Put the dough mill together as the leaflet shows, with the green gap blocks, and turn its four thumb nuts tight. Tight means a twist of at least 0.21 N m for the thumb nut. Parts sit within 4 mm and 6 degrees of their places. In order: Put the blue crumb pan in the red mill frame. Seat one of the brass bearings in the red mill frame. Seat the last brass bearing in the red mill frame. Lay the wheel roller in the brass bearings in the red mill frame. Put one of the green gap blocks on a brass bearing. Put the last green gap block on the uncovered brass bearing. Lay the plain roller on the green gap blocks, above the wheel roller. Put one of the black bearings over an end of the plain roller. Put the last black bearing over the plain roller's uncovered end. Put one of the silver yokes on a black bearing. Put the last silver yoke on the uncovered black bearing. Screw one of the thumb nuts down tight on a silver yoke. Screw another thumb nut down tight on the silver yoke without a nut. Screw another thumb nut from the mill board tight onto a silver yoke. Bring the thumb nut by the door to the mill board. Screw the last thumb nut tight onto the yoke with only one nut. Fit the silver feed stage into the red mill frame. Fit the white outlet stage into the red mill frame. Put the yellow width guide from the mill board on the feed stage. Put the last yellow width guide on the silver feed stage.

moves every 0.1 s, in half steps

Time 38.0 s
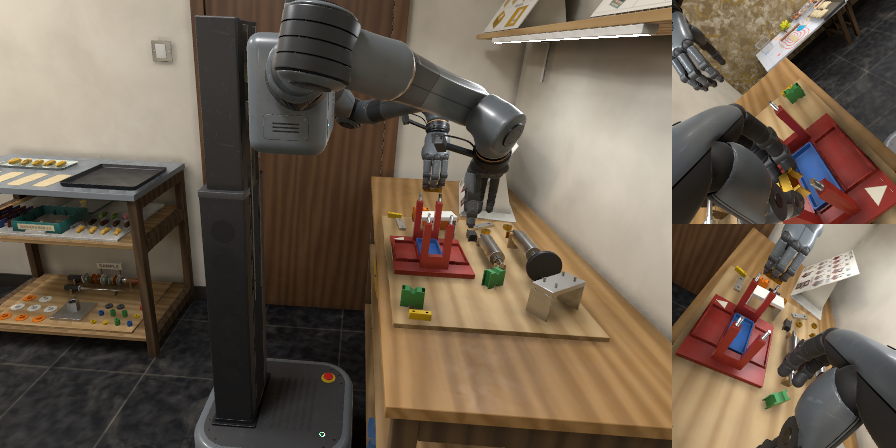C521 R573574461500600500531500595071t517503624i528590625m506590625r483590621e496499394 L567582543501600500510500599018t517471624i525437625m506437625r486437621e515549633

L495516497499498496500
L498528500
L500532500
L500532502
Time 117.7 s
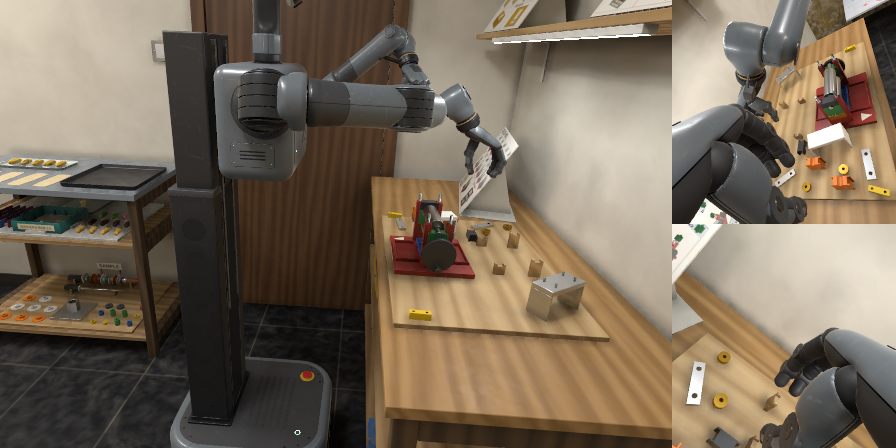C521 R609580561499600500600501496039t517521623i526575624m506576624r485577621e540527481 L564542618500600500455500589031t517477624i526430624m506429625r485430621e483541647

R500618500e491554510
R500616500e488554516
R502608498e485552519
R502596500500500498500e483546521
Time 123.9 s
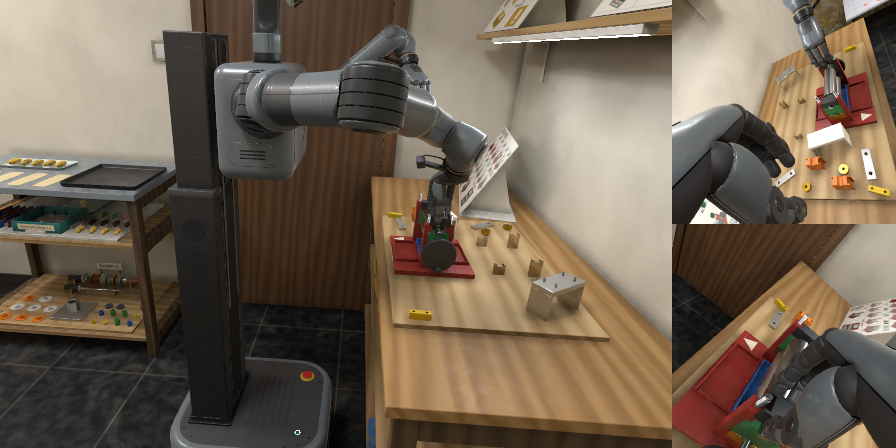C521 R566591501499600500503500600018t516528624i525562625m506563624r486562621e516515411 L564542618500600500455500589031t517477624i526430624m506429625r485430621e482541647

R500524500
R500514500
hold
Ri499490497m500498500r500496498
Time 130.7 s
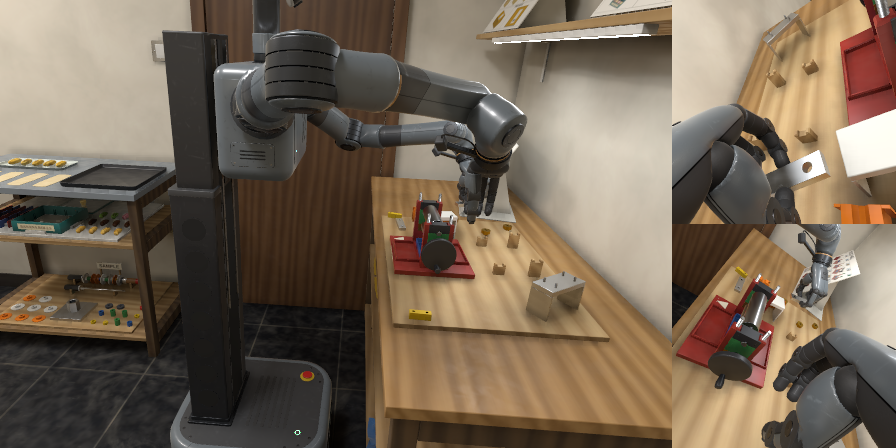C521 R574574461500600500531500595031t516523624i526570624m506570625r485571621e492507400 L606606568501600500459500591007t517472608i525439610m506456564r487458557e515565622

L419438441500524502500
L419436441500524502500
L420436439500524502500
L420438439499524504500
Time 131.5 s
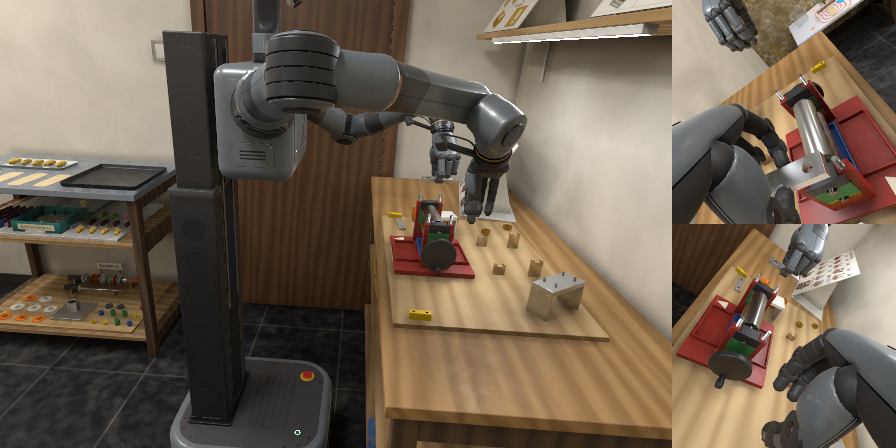C521 R574574461500600500531500595031t516523624i526570624m506570625r485571621e492507400 L574582545501600501489500599008t517472608i525439610m506455563r486457557e512561627

L474522480498508502500
L488534491
L497532497500502502500
L500518500
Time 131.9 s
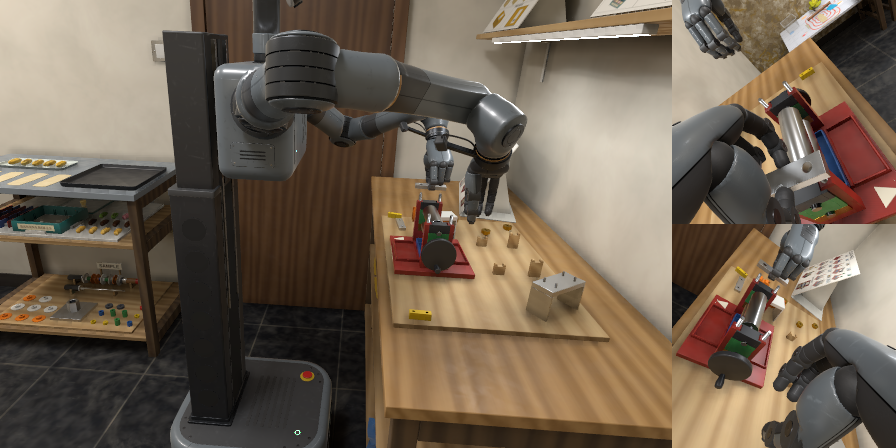C521 R574574461500600500531500595031t516523624i526570624m506570625r485571621e492507400 L571588543500600500493500600008t517472608i525439610m506455563r486457557e510564627

hold
hold
hold
L502500498498492500500
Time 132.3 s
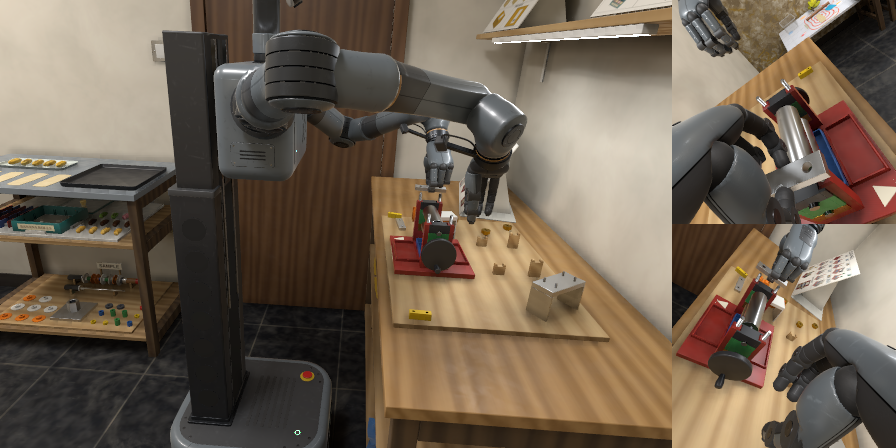C521 R574574461500600500531500595031t516523624i526570624m506570625r485571621e492507400 L571588543500600500492500600008t517472608i525439610m506455563r486457557e510564627

L503502497494484499500
L500506498496488499500
L500510500
L500512500
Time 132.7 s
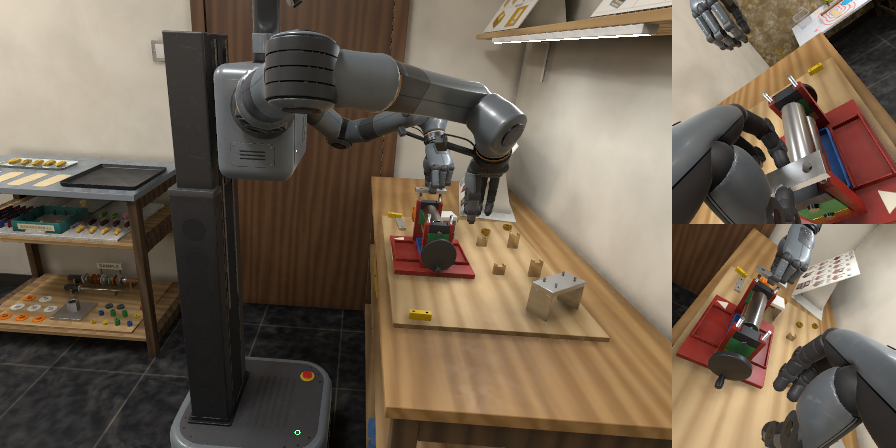C521 R574574461500600500531500595031t516523624i526570624m506570625r485571621e492507400 L571590542500600498486502599008t517472608i525439610m506455563r486457557e508565627

L500510500
L500506500
hold
Lt503494498i499509495
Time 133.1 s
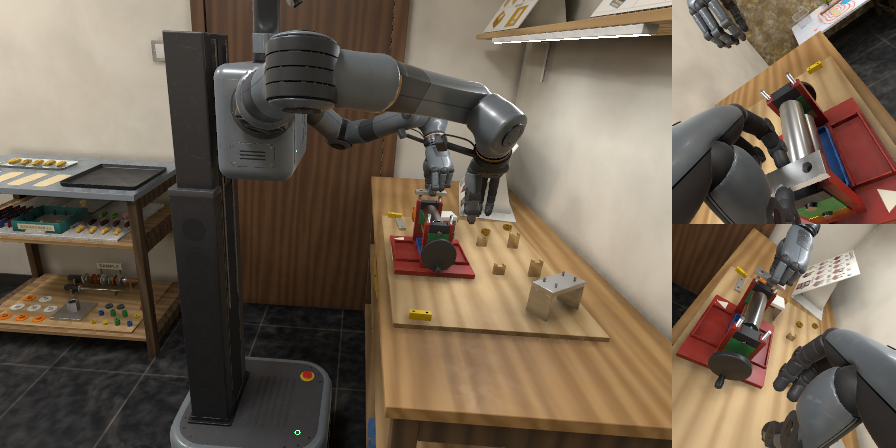C521 R574574461500600500531500595031t516523624i526570624m506570625r485571621e492507400 L571591542500600498486502599008t517472608i525439610m506455563r486457557e508566627

hold
hold
L500506500
L500512500
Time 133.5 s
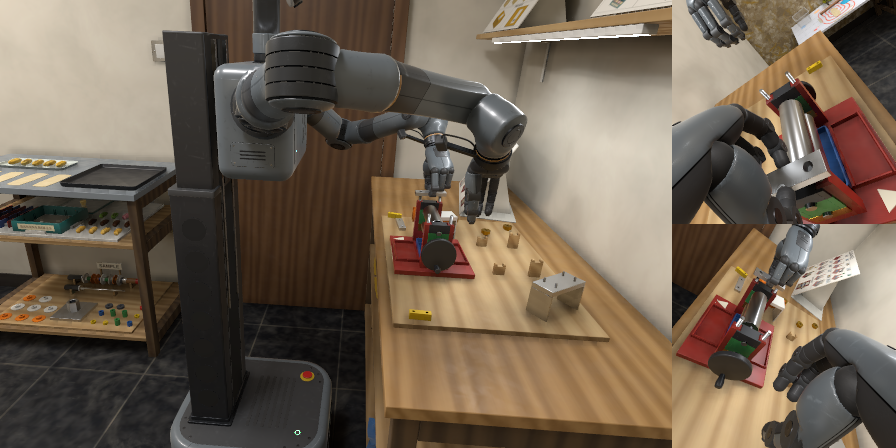C521 R574574461500600500531500595031t516523624i526570624m506570625r485571621e492507400 L571592542500600498486502599008t518472608i525439609m506455563r486457557e508566627

L500516500
L500516502
L500516502
L500514500
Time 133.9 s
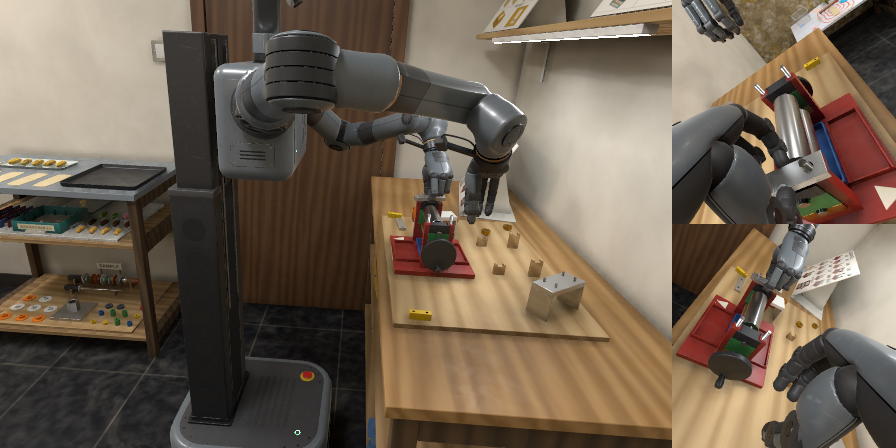C521 R574574461500600500531500595031t516523624i526570624m506570625r485571621e492507400 L571595542500600498486502599008t518472608i525439609m506455563r486457557e507567627

L500508500
hold
hold
Lt501497499i500504498
L500498502t500501500i500501500
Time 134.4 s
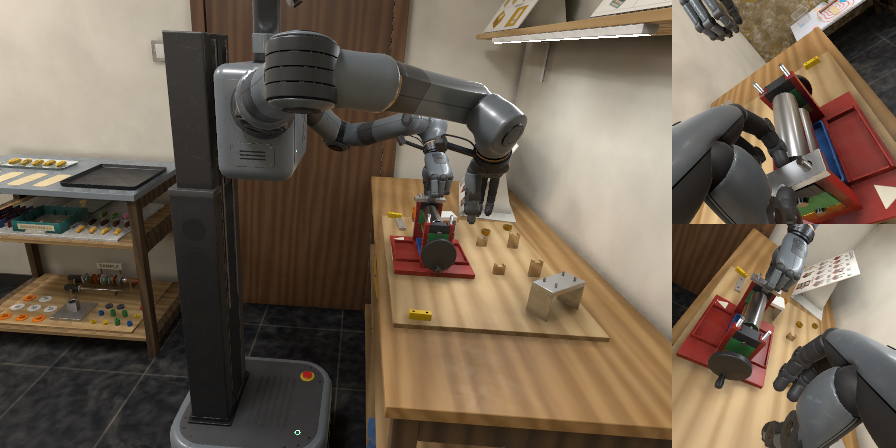C521 R574574461500600500531500595031t516523624i526570624m506570625r485571621e492507400 L571596542500600498486502599008t518472608i525439609m506455563r486457557e507567627

Li500499500
L500494500t500502500i500499500
L500478500t500502500i500498499
L500460500t500503500i500497499
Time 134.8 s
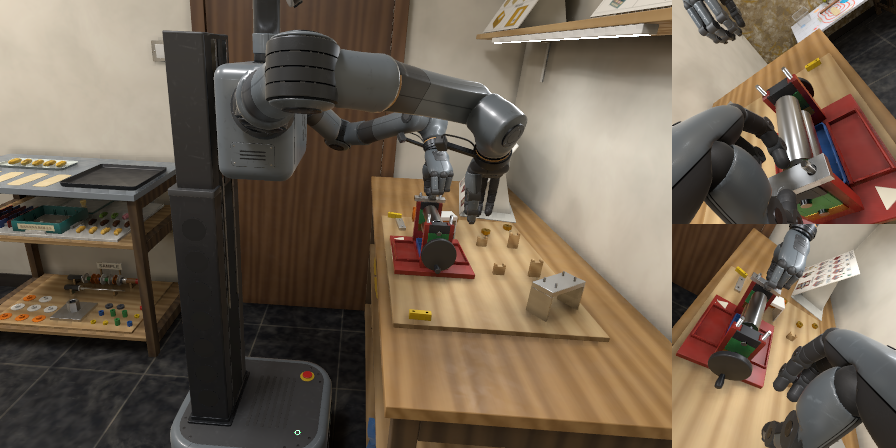C521 R574574461500600500531500595031t516523624i526570624m506570625r485571621e492507400 L571593542500600497485503599012t518474608i525437609m506455563r486457557e507567627

L498436500t500505500i501493500m500501504r500501504
L498420498t500502500m500502507r500501505
L498428498i500497500m500501508r500501505
L500448500m500500506r500501505
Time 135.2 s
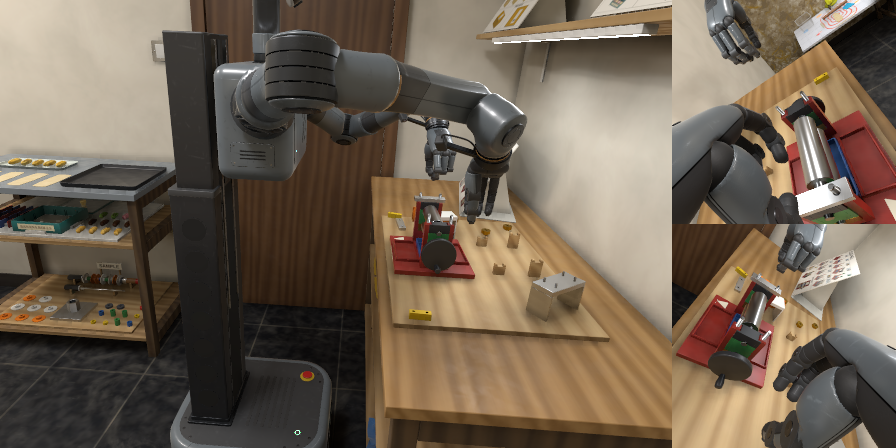C521 R574574461500600500531500595031t516523624i526570624m506570625r485571621e492507400 L571578542501600498486502599017t518477608i526431609m506457570r487459562e511562627

L500474500t500499500m500499505r500501505
Lr500501504
L500500500m500500502
Lm500500501
hold
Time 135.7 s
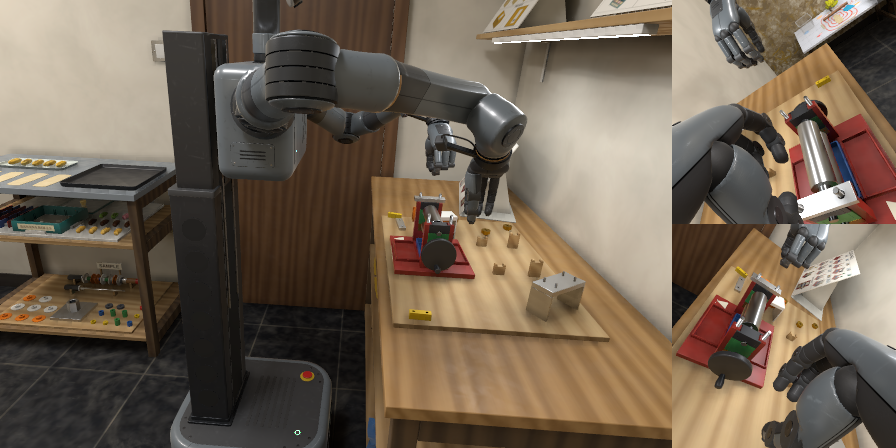C521 R574574461500600500531500595031t516523624i526570624m506570625r485571621e492507400 L571576542500600498486502599016t518476608i526431609m506456575r487460566e513561627

R500510500e500506500 L500510500e498512500
R500526500e500522500 L500526500e498528500
R500542500e500538500 L500542500e498540502
R500550500e502544500 L500550500e498544502
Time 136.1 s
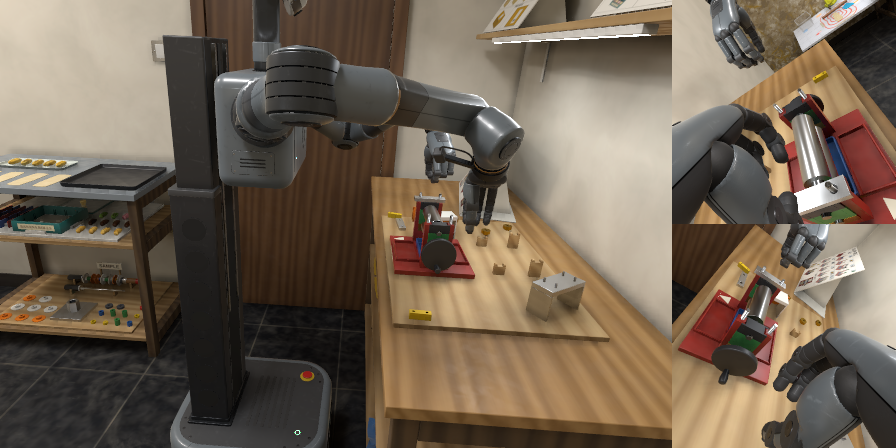C521 R574581461500600500531500595031t516523624i526570624m506570625r485571621e492511400 L571583542500600498485502599016t518476608i526431609m506456575r487460566e512566627

R500550500e502544500 L500550500e496544501
R500540500e500540500 L500540500e498540502
R500530500e498536500 L500530500e502536500
R500518500e498528502 L500518502e504528501
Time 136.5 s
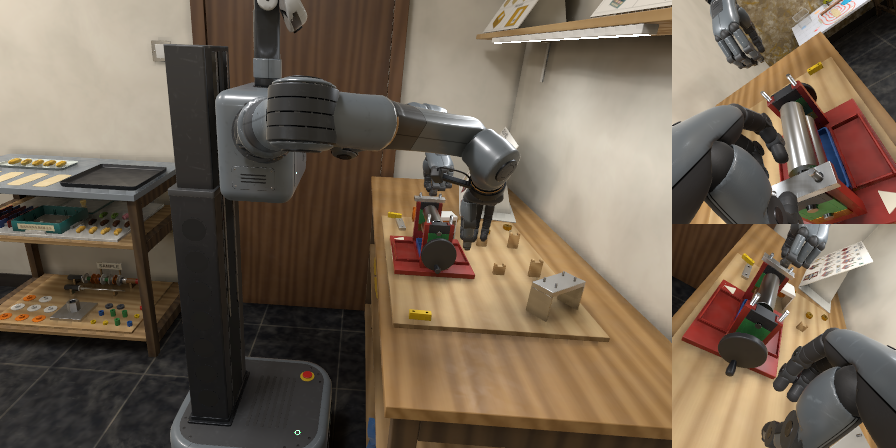C521 R574589461500600500531500595031t516523624i526570624m506570625r485571621e492520400 L571591542500600498485502599016t518476608i526431609m506456575r487460566e512574627

hold
hold
hold
hold
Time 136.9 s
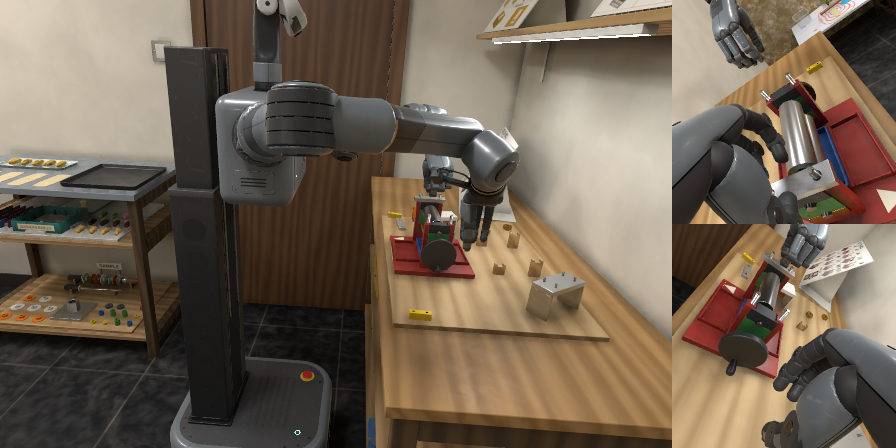C521 R574589461500600500531500595031t516523624i526570624m506570625r485571621e492521400 L571591542500600498485502599016t518476608i526431609m506456575r487460566e513576627

hold
B506500500
B519500500
B532500500
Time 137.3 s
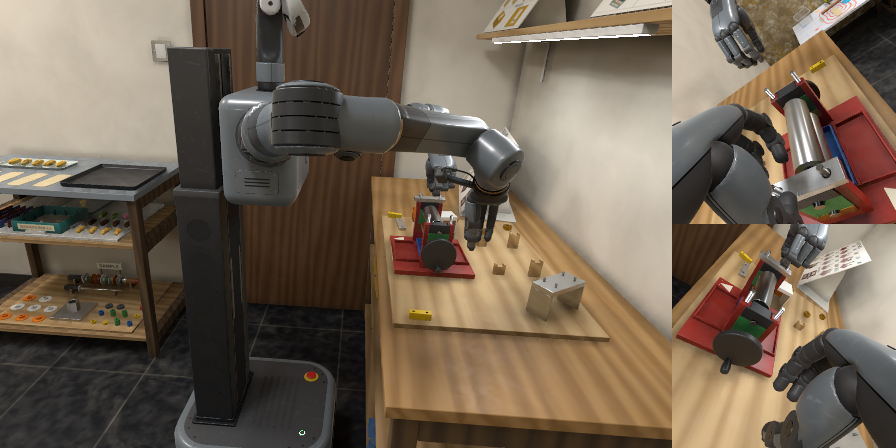C521 R578588461501600500531500595031t516523624i526570624m506570625r485571621e495521400 L575590542501600498486503599016t518476608i526431609m506456575r487460566e516576627

B537500500
L506504499500500502500 B530500500
L498498500 B515500500
hold
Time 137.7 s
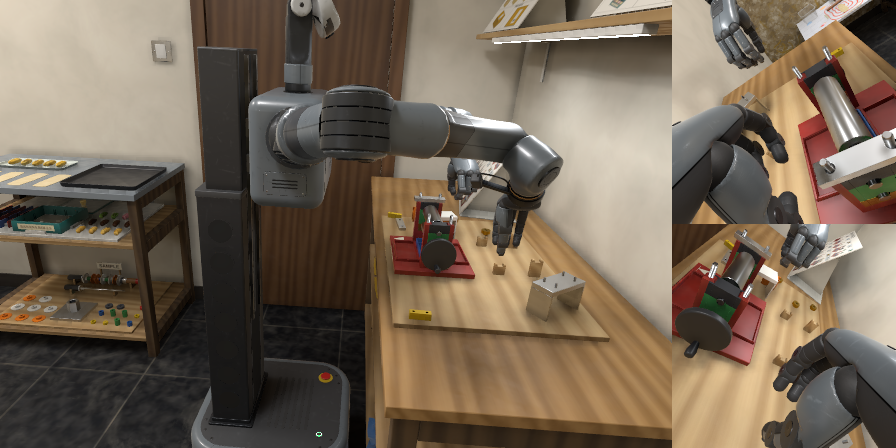C521 R591590460499600500531500595031t516523624i526570624m506570625r485571621e507521399 L588592541499600497485502599016t518476608i526431609m506456575r487460566e528576626

L484492500
hold
hold
hold
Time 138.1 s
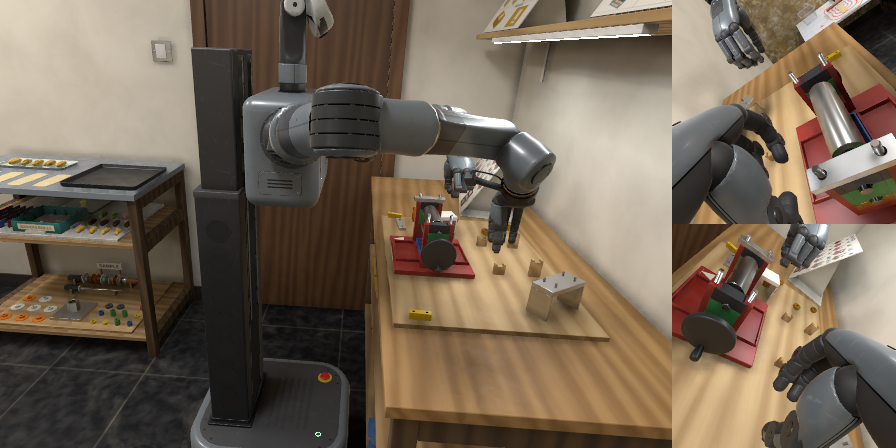C521 R589589460500600500531500595031t516523624i526570624m506570625r485571621e507521399 L586591541500600497485503599016t518476608i526431609m506456575r487460566e528576626

hold
hold
hold
Rt500496501i500505502m500496498r500499500
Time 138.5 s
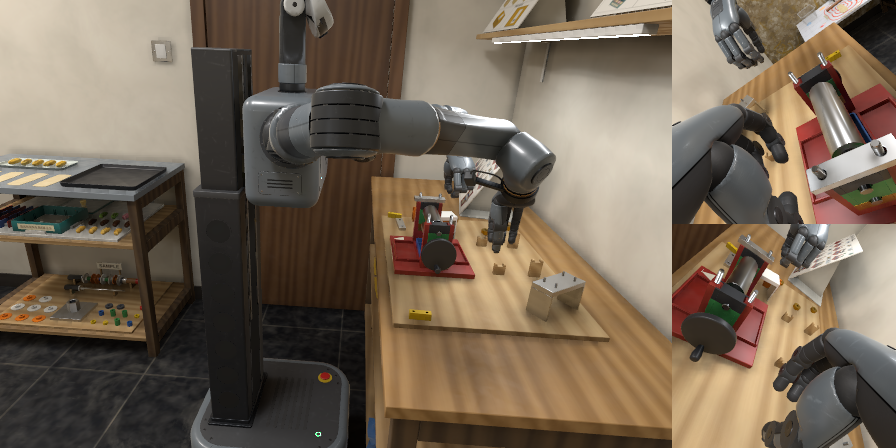C521 R588589460500600500531500595031t516523624i526570625m506570624r485571621e507521399 L586591541500600497486503599016t518476608i526431609m506456575r487460566e528576626

Rt500486502i501516503m500484487r501489495
Rt500474500i502524501m500474468r502472475
Rt501472498i503528497m500481463r502472459
Rt501477496m500491470r501483456
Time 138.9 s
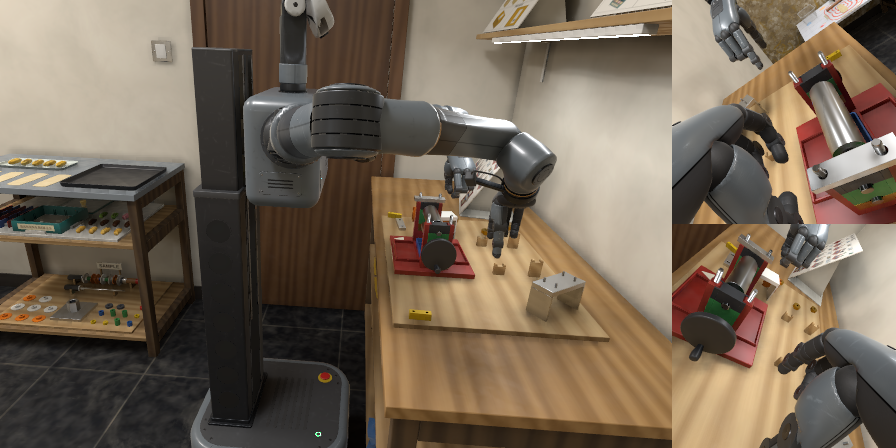C521 R589589460500600500531500595060t517496624i528599625m506545589r487541588e507521399 L586591541500600497485503599016t518476608i526431609m506456575r487460566e528576626

Rm500498481r500497472
Rr500499489
Ri500501500r500500495
Rm500500498
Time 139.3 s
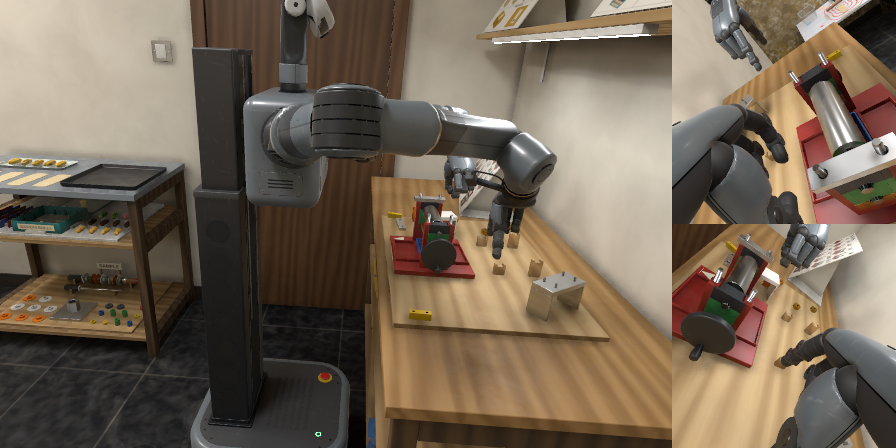C521 R589589460500600500531500595071t517487622i529605624m506544576r487540568e507521399 L586591541500600497485503599016t518476608i526431609m506456575r487460566e528576626

hold
Re498508498
Re499518496
Re501520496
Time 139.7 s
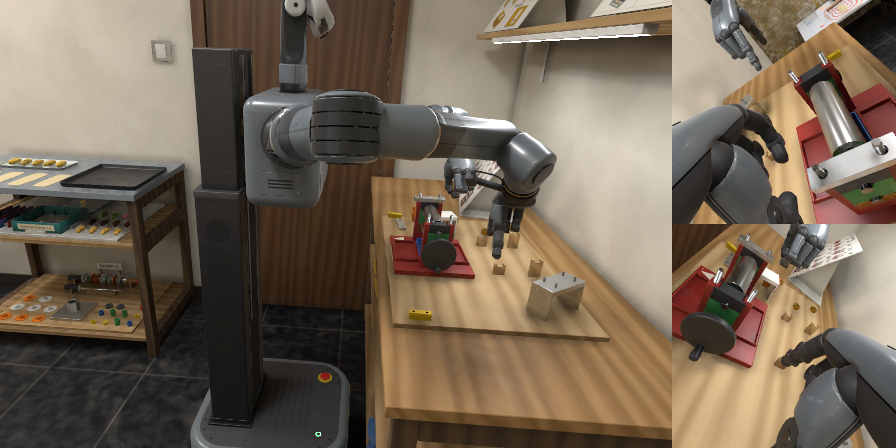C521 R589589460500600500531500595071t517487622i529605624m506544575r487540567e507523398 L586591541500600497485503599016t518476608i526431609m506456575r487460566e528576626

Re499518496
R500496502t500511502i500497501e499518496 L499498504
R499482504t500516501i499491501e495516495 L495490515500498500500
R496472509500496500500t500517496i499489501e502504500 L489480532500496500500
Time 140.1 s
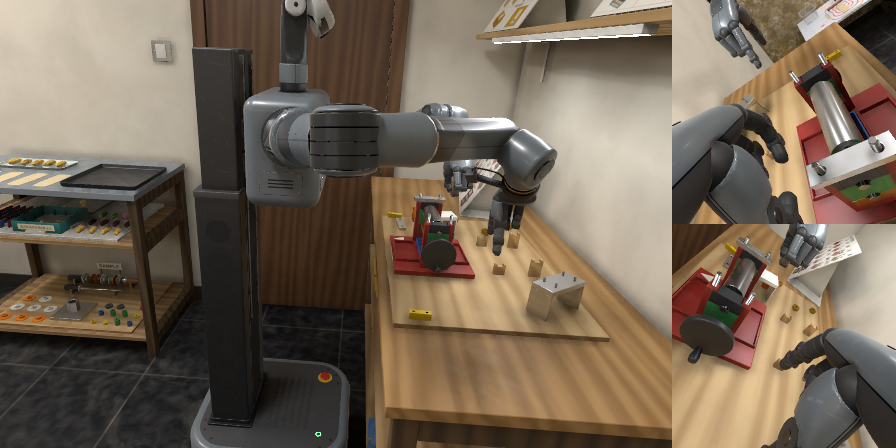C521 R589587461500600500531500595055t517499623i528598625m506544575r487540567e506527397 L586590544500600497484503599016t518476608i526431609m506456575r487460566e527576627

R492476527500488500500t500514490i499489499 L482464553500494500500
R487484550500478500500t500513485i499489493 L477452575502492500500
R481492576500468500500t500506493i499488488 L474442588502490500500
R477496593500460500500t500504494i499488486 L473438594502488500500
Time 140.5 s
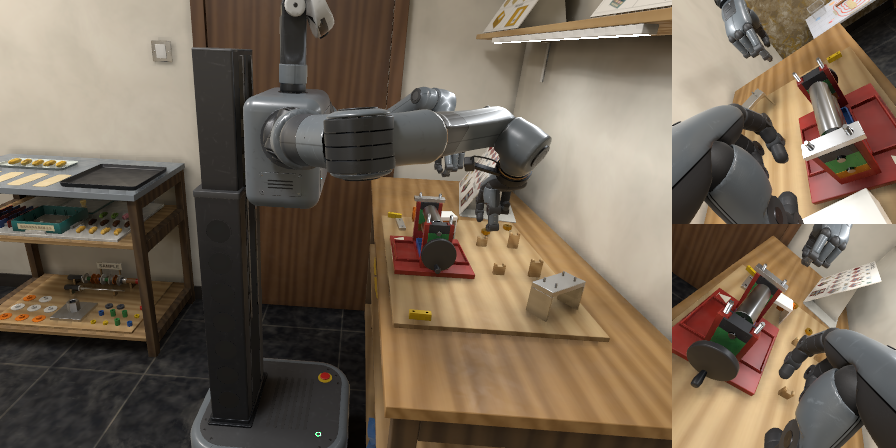C521 R585584473500600500513500599033t517513611i527582616m506544575r487540567e511528399 L581579560501600498478502597016t518476608i526431609m506456575r487460566e518571635

R472498606500456500500t500501499i500499500 L470436598502488500500
R470498614500452500500t500500499i500503503 L470436598502490502500
R469498618500450500500i500501499e583518552 L470436598502490502500
R471498619500450500500t500504500i500493495m500500499r500500499e586514565 L472436598502488502500
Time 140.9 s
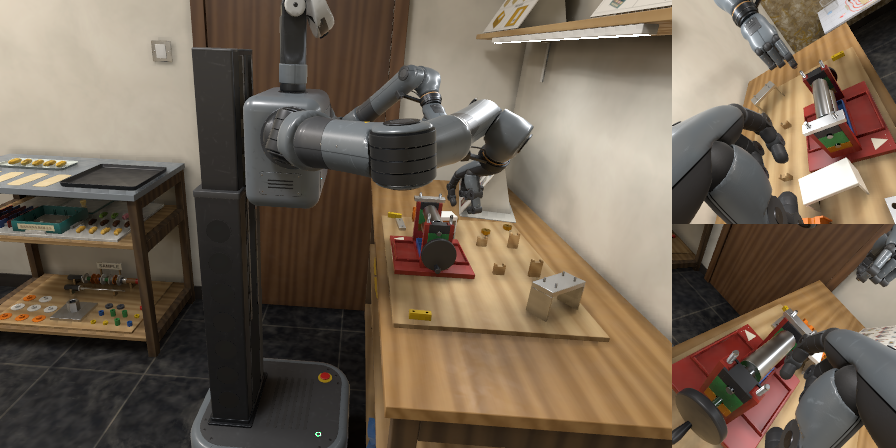C521 R579583498500600500477500597032t517514609i527580614m506544575r487540567e527533408 L575566581501600498469502595016t518476608i526431609m506456575r487460566e507567641

R471498619500450500500t500508499i499489495m500500497r500500497e584516574 L472436598502488502500
R469498618500450500500t500499499i500501499m500500499r500500499e579516586 L470436598502490502500e461468520
R470498616500452500500t500497500i501504500m500500501r500500501e575514595 L470436598502490500500e451446526
R468498616500452498500t500498499i500502498e566512605 L472436596502488500500e450438523
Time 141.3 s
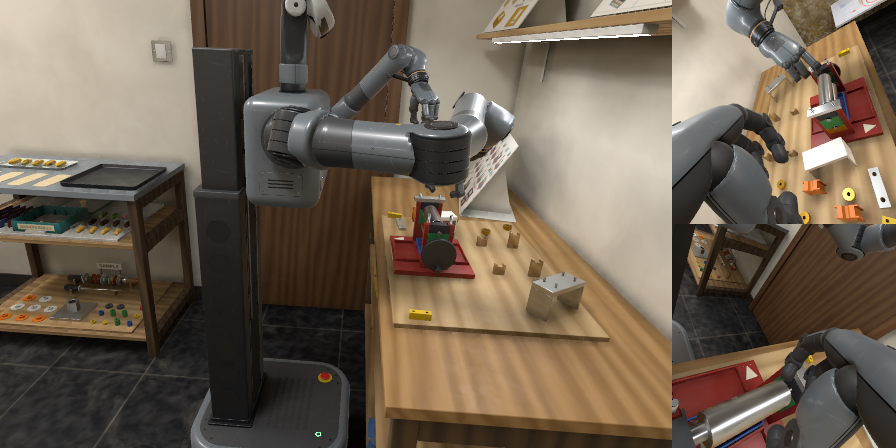C521 R573583523500600500443500582029t517515609i527578612m506544574r487540566e545536426 L569552602501600499461501592016t518476608i526431609m506456575r487460566e498561645

R468498616500450498500t500500499i500499497e558508616 L474440588502490502500e457444517
R470498616500450500500e549506626 L479448575502492502500e464450512
R471498619500452500500e537504636 L485462556502494500500e482468506
R469498618500452500500e523500641 L490476535502496500500e493486503
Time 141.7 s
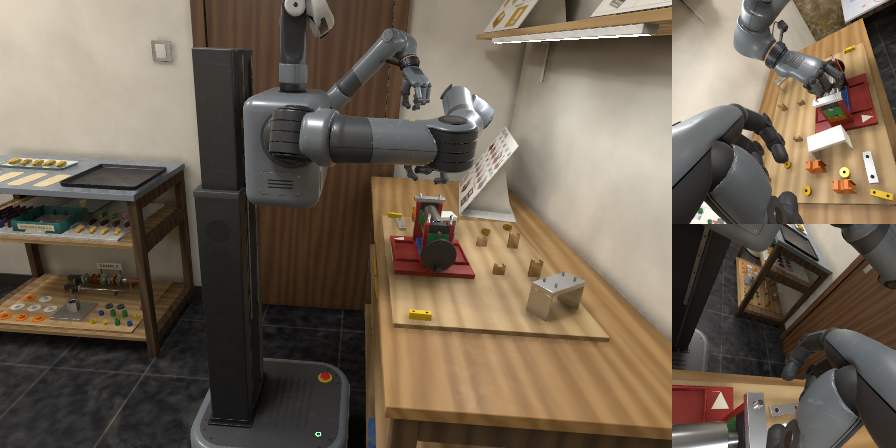C521 R567583548500600499417500556028t518516608i527577609m506544575r487540566e556537453 L565543617501600500455501589016t518476608i526431609m506456575r487460566e491552648

R470498616502450498500e510498648 L495490515
R470502614502452498500e493498650 L499498504
R471510608500456498500e476498650
R472526594500460498500e463504635
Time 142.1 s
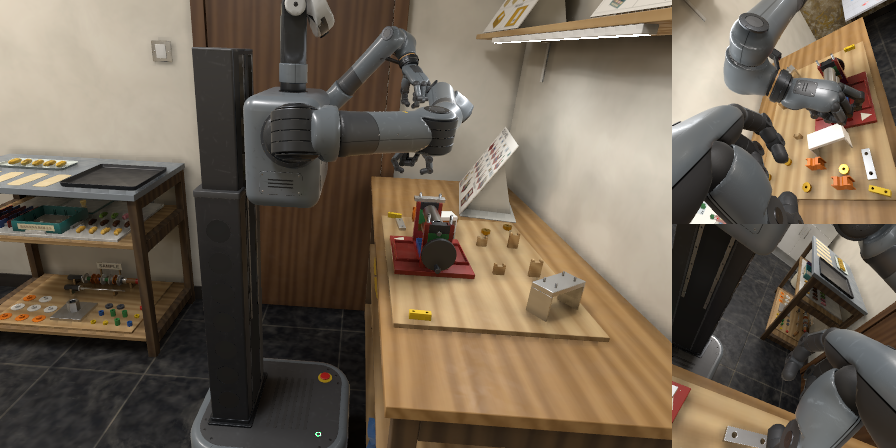C521 R561584572500600500403500524028t518516608i527577609m506544575r487540566e554537485 L564542618500600500455500589016t518476608i526431609m506456575r487460566e490551648

R480556569500470498500e460516604
R488580544500482500500
R496564520500492500500
R501528504
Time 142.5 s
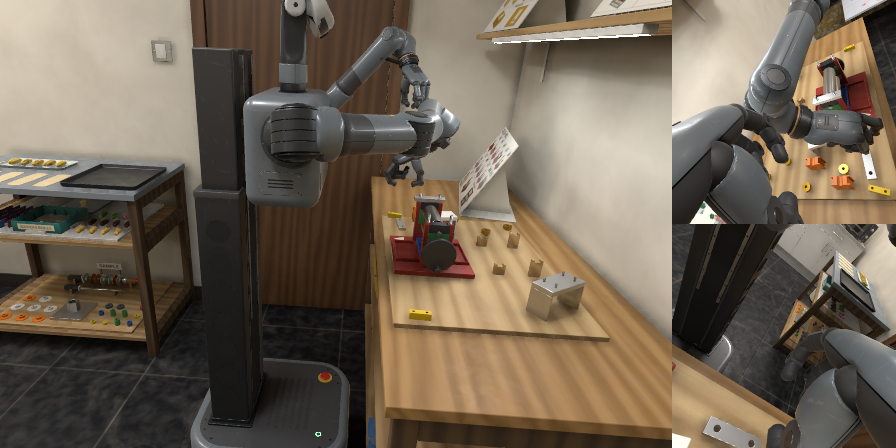C521 R558597580499600499401500512028t518516608i527577609m506544575r487540566e547542503 L564542618500600500455500589016t518476608i526431609m506456575r487460566e490551648

R502504498502500498500
R500498500502500498500
R500498500
R500500500
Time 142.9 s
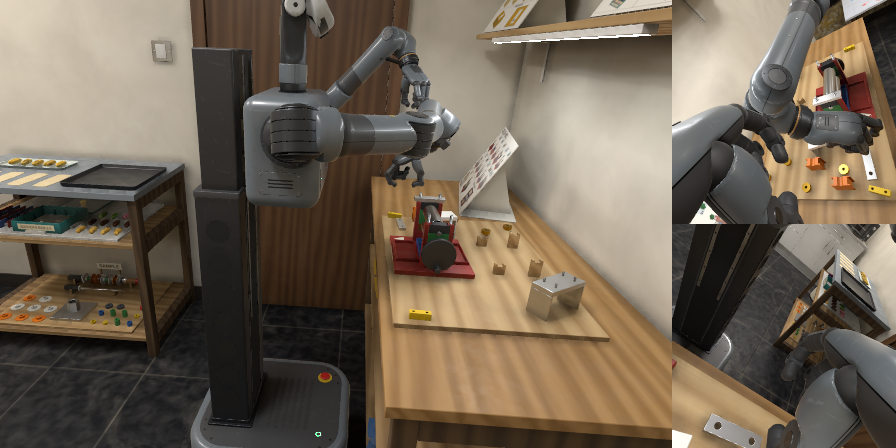C521 R559597580500600500401500512028t518516608i527577609m506544575r487540566e547542503 L564542618500600500455500589016t518476608i526431609m506456575r487460566e491551648

hold
R500498500 L500498500
R500488500e500488500 L498488500e500490500
R500476500e500474500 L498474500e498476500
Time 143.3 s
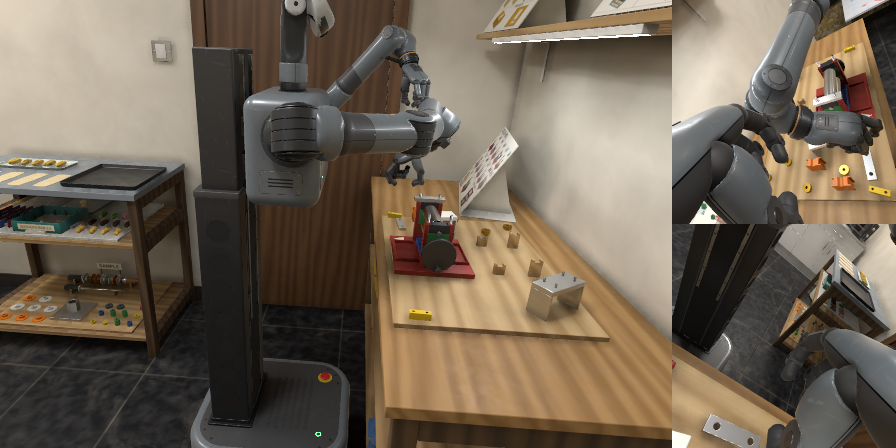C521 R559595580500600500401500512028t518516608i527577609m506544575r487540566e547541503 L564541618500600500455500589016t518476608i526431609m506456575r487460566e491550648

R500462498e500460500 L500462500e498462500
R498450498e500452500 L500452498e500452500
R498442500e500448500 L500442498e502446500
R500446500e500450500 L500444500e502448500
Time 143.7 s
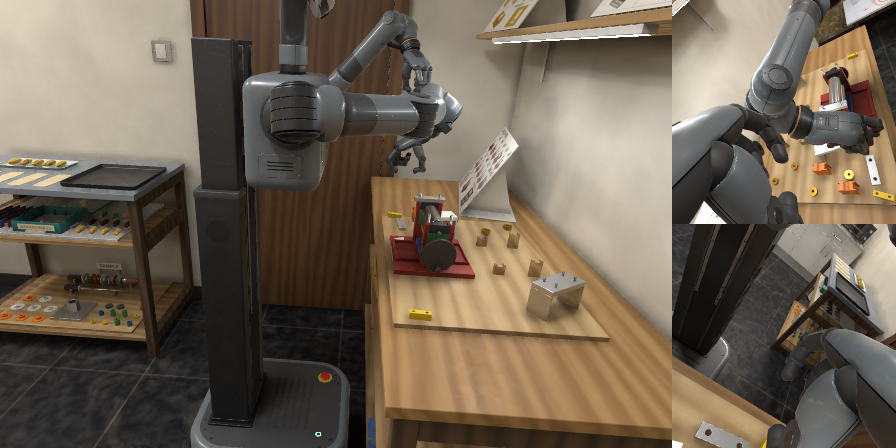C521 R559584580500600500401500512028t518516608i527577609m506544575r487540566e547532502 L564529618500600500455500589016t518476608i526431609m506456575r487460566e491540648

R500452500e500454500 L500452500e500454500
R500454500e500454500 L500454500e500456500
R500456500e500456500 L500456500e500456500
R500458498e500458500 L498458500e498458500
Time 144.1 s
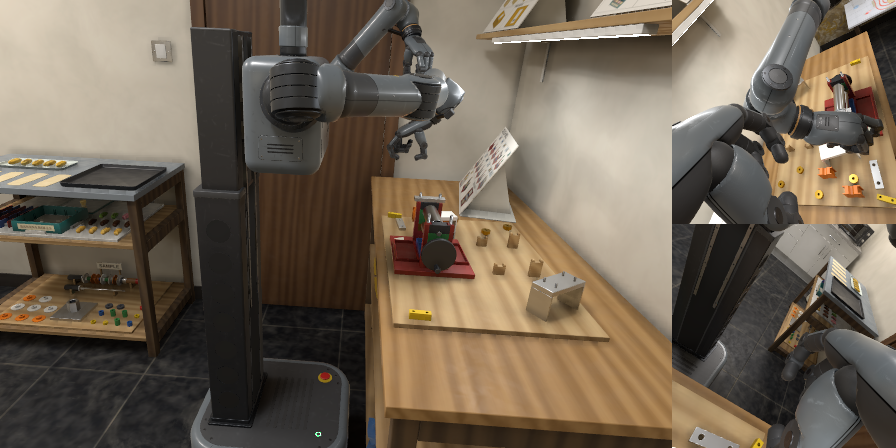C521 R559574580500600500401500512028t518516608i527577609m506544575r487540566e547522502 L564520618500600500455500589016t518476608i526431609m506456575r487460566e491530648

R500458498e500458500 L498458500e498458500
R500460500e500456500 L500460500e498460500
R500470500e500462502 L500470500e496466499
R500482500e499478504 L500484498
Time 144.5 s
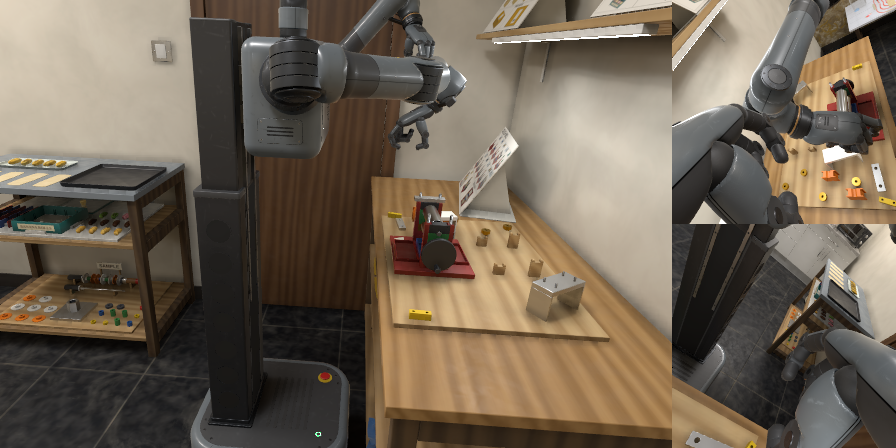C521 R559567580500600500401500512028t518516608i527577609m506544575r487540566e547513502 L564512618500600500455500589016t518476608i526431609m506456575r487460566e491522648

hold
hold
L500498500
hold
